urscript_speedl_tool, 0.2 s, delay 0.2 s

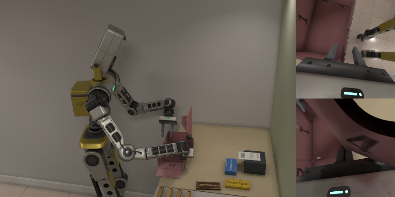R 156 1052 1581, 17 70 69, 96 3 -27, 2. L 56 1026 1786, -15 84 -52, -97 -1 26, 45. Base. Camera 1897, -2 39 92, 100 6 0

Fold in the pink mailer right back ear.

speedl(in_tool([0.000, 0.000, 0.000, 0.00, 0.00, 0.00]), a=5) # right
rq_move(255) # right
speedl(in_tool([0.000, 0.001, 0.046, 0.00, 0.00, 0.00]), a=5) # left
rq_move(244) # left
set_base([0.000, 0.000, 0.00])
